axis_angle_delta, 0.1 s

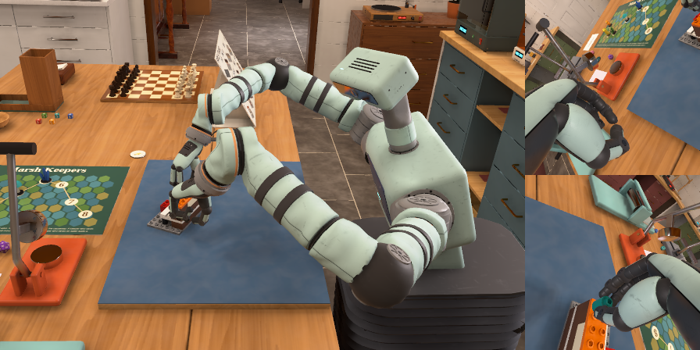R 631 -22 140, 0 0 -100, 70 71 0, 8, tips 13 28 104, 20 49 105, 5 48 105. L 587 271 239, 0 0 -100, -94 35 0, 0, tips 15 -31 90, 16 -48 92, 5 -36 62. Base. Camera 485 1020 775, -3 -87 -50, -100 2 3

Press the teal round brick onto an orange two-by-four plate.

right position: 1.1 -0.8 -1.4; rotation: -0.17 -0.88 -0.45 0.3; gripper: 0.0; thumb: 0.0 1.3 -0.5; index: -0.1 -0.7 -0.2; middle: 0.0 -0.6 -0.3
left position: 0.0 0.0 0.0; rotation: 0.96 0.24 -0.12 0.1; thumb: 0.0 0.0 0.0; index: 0.0 0.0 0.0; middle: 0.0 0.0 0.1
base: 0.0 0.0 0.0
